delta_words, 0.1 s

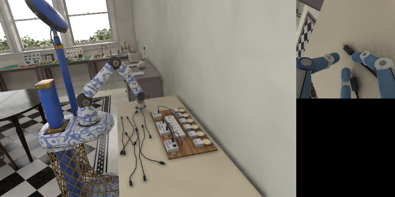R -138 706 1564, -12 67 73, 12 74 -66, 27, tips 0 -21 146, 19 11 147, -19 11 147. Base. Camera 750, -3 38 93, 100 9 0

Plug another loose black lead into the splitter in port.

R down 12 away 23 tipaway 0 open 1t500500500i500500500m500500500 B500500500
